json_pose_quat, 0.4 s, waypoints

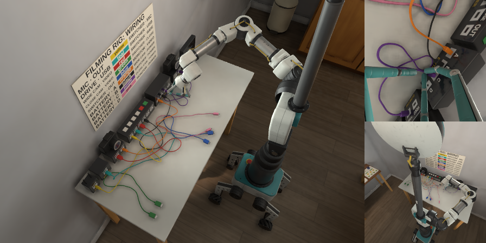R 687 -29 43, 48 0 -88, 88 2 48, 16, tips 0 -29 167, 7 -1 195, -7 1 196. Base. Camera 146 858 1367, 25 -47 -85, -88 -47 0
{"arm": {"position": [0.687, -0.029, 0.043], "rotation": [0.175, 0.679, 0.692, 0.173], "gripper": 0.016, "thumb": [0.000, -0.029, 0.167], "index": [0.007, -0.001, 0.195], "middle": [-0.007, 0.001, 0.196]}, "base": [0.000, 0.000, 0.000]}

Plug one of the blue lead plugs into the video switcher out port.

{"arm": {"position": [0.686, -0.029, 0.042], "rotation": [0.174, 0.679, 0.692, 0.173], "gripper": 0.026, "index": [0.014, 0.005, 0.198], "middle": [-0.013, 0.006, 0.200]}}
